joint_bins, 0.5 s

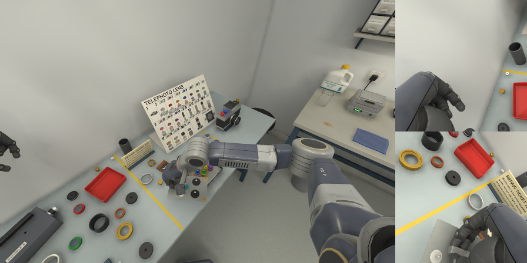R joints 23 68 -96 96 63 -60 8, 407 36 113, -6 -16 -98, 37 91 -17, 7, tips 15 35 124, 23 55 125, 7 58 124, -10 43 56, -22 42 51. L joints 86 69 -49 97 70 -94 -1, 424 479 331, 0 -1 -100, -100 -6 0, 15, tips 15 -25 124, 15 -68 125, 6 -43 74, -10 -40 66, -21 -39 60. Torso joints 687. Base. Camera 114 -7 701, 70 -8 -71, -11 -99 0

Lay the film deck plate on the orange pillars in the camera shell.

140 124 130 136 84 107 224 0 129 128 128 129 127 128 128 128 128 128 128 128 128 128 128 128 128 128 128 128 128 128 41 128 128 128 128 128 128 128 128 128 128 128 128 128 128 128 127 128 128 128
